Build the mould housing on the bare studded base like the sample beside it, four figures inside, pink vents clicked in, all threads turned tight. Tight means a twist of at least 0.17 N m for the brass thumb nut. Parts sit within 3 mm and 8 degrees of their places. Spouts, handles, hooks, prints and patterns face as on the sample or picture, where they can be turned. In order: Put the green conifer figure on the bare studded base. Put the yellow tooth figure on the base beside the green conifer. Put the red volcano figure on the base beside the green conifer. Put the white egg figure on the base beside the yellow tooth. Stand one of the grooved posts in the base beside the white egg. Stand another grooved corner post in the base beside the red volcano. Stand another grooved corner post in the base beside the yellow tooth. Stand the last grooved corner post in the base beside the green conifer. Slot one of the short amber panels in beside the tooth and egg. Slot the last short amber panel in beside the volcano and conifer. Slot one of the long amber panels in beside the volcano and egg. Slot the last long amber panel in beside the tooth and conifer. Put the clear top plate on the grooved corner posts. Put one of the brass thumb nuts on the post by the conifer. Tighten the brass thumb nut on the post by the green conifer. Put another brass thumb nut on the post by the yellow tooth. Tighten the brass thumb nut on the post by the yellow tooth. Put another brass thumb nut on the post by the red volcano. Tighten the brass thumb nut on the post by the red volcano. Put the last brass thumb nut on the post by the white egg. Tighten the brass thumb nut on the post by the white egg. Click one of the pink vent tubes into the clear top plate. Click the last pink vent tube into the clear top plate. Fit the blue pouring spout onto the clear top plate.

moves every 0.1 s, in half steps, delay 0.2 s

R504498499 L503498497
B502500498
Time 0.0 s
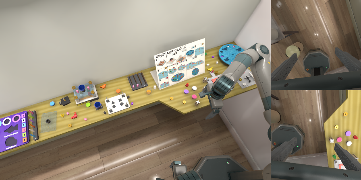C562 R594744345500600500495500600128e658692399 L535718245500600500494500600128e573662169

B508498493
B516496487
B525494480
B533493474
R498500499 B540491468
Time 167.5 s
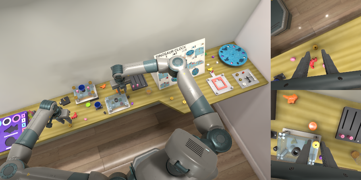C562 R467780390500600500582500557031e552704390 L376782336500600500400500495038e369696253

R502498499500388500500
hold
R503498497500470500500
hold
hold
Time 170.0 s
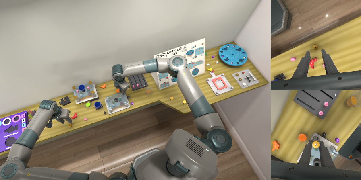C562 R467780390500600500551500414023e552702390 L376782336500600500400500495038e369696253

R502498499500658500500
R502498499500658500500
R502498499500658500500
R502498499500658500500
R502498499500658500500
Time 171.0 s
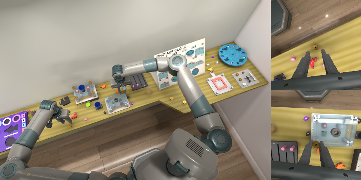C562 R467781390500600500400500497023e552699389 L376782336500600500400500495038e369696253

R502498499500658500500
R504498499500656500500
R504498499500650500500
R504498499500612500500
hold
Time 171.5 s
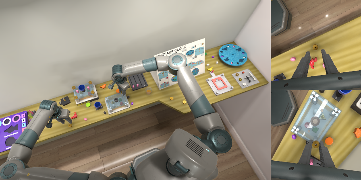C562 R467781390500600500446500584023e551696389 L376782336500600500400500495038e369696253

hold
hold
hold
hold
R502498499500454500510
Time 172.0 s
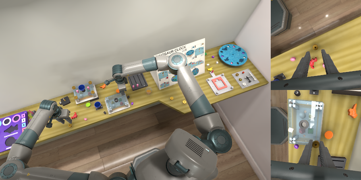C562 R467781390500600500472500596023e551695389 L376782336500600500400500495038e369696253

R502498499500408500509
R502498499500368500500
R504498499500352500500
R502498499500344500500
R502498499500342500500
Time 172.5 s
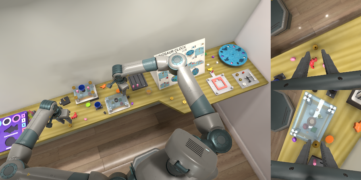C562 R467781390500600500433500575032e551696389 L376782336500600500400500495038e369696253

R504498499500342500500
R501498498500342500500
R504498499501342502500
R504498499500342500500e500510500
R504498499498342501500
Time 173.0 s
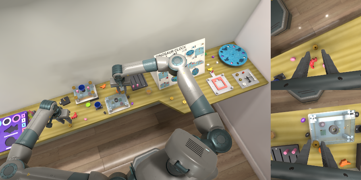C562 R467781390500600500402500481032e551699389 L376782336500600500400500495038e369696253

R501498498498340501500
R501498498498340501500
R502498499500340500500
R504498499500342500500
R504498499500342500500
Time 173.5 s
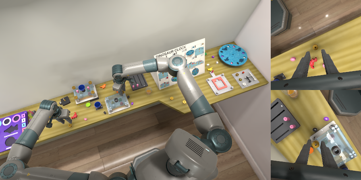C562 R467781390500600500478500402032e552701390 L376782336500600500400500495038e369696253

R504498499500342500500e496508499
R502498499500342500500
R502498499498342501500
R502498499498342501500
R502498499498342501500
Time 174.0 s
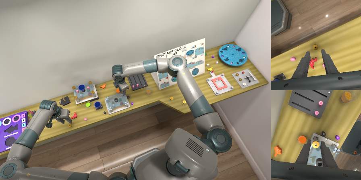C562 R467781390500600500573500432032e552703390 L376782336500600500400500495038e369695253

R504498499500342500500
R504498499500340500500
R504498499500340500500
R502498499500340500500
R502498499500342500500e496502499 Le502502506
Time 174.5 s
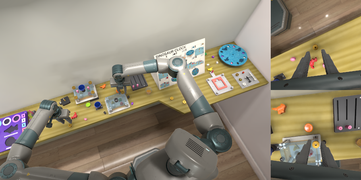C562 R467781390500600500598500519032e552704390 L376782336500600500400500495038e369695253

R502498499500342500500
R503498497500350500500
R503498497500388500500
R504498499500432500500
L504498499
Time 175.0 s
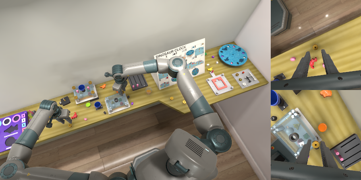C562 R467781390500600500535500594032e552704390 L376782336500600500400500495038e369695253

R502498499
hold
hold
R504498499500504500468
R504498499500514500500
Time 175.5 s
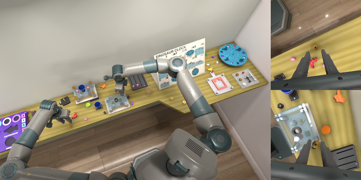C562 R467781390500600500515500599032e552705390 L376782337500600500400500495038e369695253

R504498499500554500500
R504498499500596500500
R504498499500630500500
R504498499500648500500
R504498499500654500500
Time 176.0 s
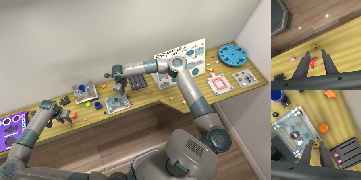C562 R467781390500600500551500586022e552705390 L376782336500600500400500495038e369695253

R504498499500656500500e498494499
R504498499500658500500
R504498499502658499500
R502498499502658499500
R502498499502658499500
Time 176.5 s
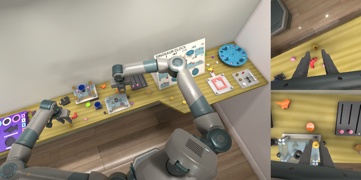C562 R467781390500600500599500512022e552704390 L376782336500600500400500495038e369695253

R502498499500658500500
R502498499500658500500
R502498499500658500500
R502498499500658500500e495490497
R502498499502658499500
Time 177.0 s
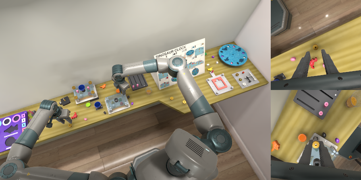C562 R467781390500600500552500414022e552703390 L376782336500600500400500495038e369695253

R502498499502658499500
R502498499502658499500
R502498499502658501500
R502498499502658501500
R502498499502658501500
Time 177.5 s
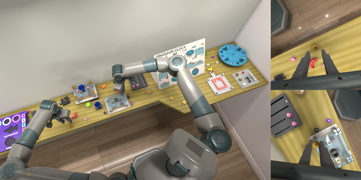C562 R467781390500600500461500408022e552701389 L376782336500600500400500495038e369695253

R502498499500658500500
R502498499500658500500
R502498499500658500500
R502498499502658499500
R502498499502658499500
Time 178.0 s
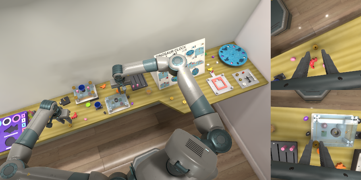C562 R467781390500600500400500497021e552699389 L376782336500600500400500495038e369695253

R502498499500658500500
R502498499500658500500e493484496
R502498499500650500500
R502498499500612500500
hold
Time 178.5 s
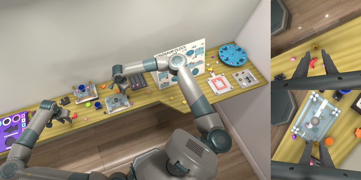C562 R467781390500600500446500584021e551696389 L376782336500600500400500495038e369695253

R502498499500530500500
hold
hold
hold
hold
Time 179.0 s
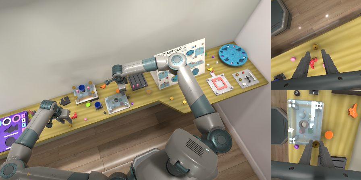C562 R467781390500600500473500596021e551695389 L376782336500600500400500495038e369695253

R504498499500452500510
R504498499500406500500
R504498499500366500500
R504498499500350500500
R502498499500344500500
R502498499500342500500
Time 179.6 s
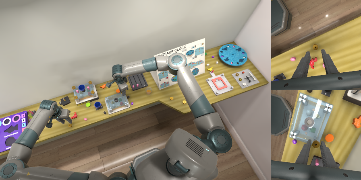C562 R467781390500600500441500581031e551697389 L376782337500600500400500495038e369695253

R503500497500342500500
R501498498501342502500
R502498499501342502500
R504498499500342500500
R504498499500342500500
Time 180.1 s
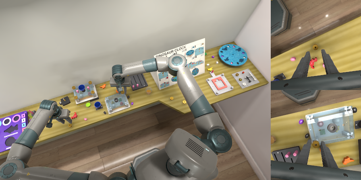C562 R467781390500600500402500481031e552700389 L376782336500600500400500495038e369695253

R504498499500342500500
R502498499498342501500
R502498499500342500500e498504499
R502498499500340500500
R502498499500340500500
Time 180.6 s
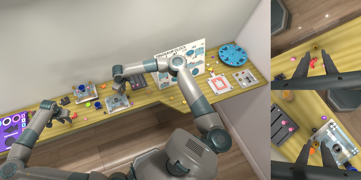C562 R467781390500600500457500410031e552702390 L376782336500600500400500495038e369695253

R503498497500340500500
R503498497500342500500
R504498499500342500500
R504498499500342500500
R504498499500342500500
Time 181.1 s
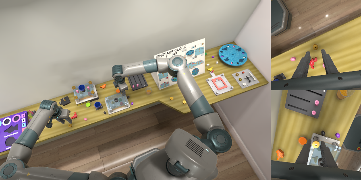C562 R467781390500600500565500424031e552703390 L376782336500600500400500495038e369695253

R502498499500342500500
R502498499500342500500
R502498499500342500500
R502498499500340500500
R504498499500340500500
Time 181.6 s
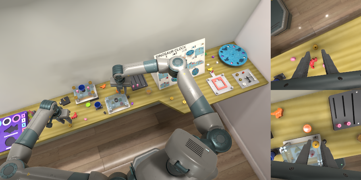C562 R467781390500600500600500508031e553704390 L376782336500600500400500495038e369695253

R504498499500340500500e493498498
R504498499500350500500
R504498499500388500500
R501498498
R501498498500470500500
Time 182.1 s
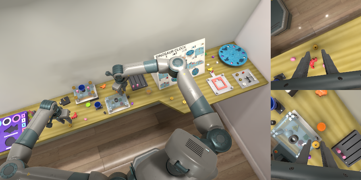C562 R467781390500600500535500594031e553704390 L376782337500600500400500495038e369695253

hold
hold
hold
hold
R504498499500504500469
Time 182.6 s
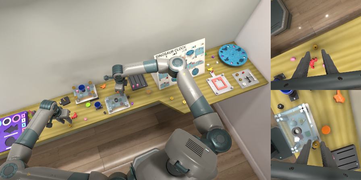C562 R467781390500600500515500599031e552704390 L376782336500600500400500495038e369695253

R504498499500514500500
R504498499500552500500
R504498499500596500500
R504498499500630500500
R504498499502648499500
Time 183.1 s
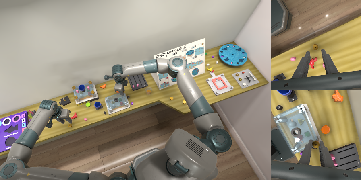C562 R467781390500600500528500596023e552704390 L376782337500600500400500495038e369695253

R504498499502654499500
R504498499502656499500
R504498499502658499500
R504498499500658500500
R504498499500658500500
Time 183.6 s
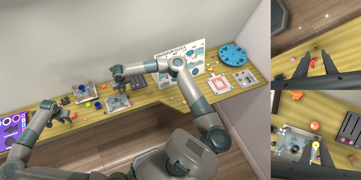C562 R467781390500600500595500532023e553704390 L376782337500600500400500495038e369695253

R504498499500658500500
R502498499500658500500
R502498499500658500500e489494497
R502498499500658500500
R502498499500658500500
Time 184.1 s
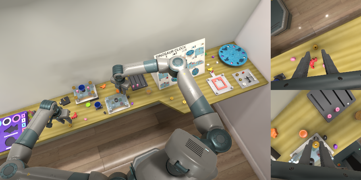C562 R467781390500600500575500434023e553703390 L376782336500600500400500495038e369695253

R502498499500658500500
R502498499500658500500
R502498499500658500500e491492497
R502498499500658500500
R502498499500658500500
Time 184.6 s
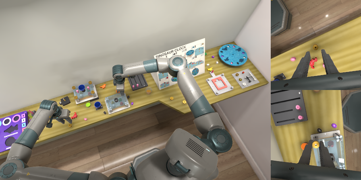C562 R467781390500600500481500402023e552702390 L376782336500600500400500495038e369695254

R502498499500658500500
R502498499500658500500
R502498499500658500500
R502498499500658500500
R502498499500658500500e493486496
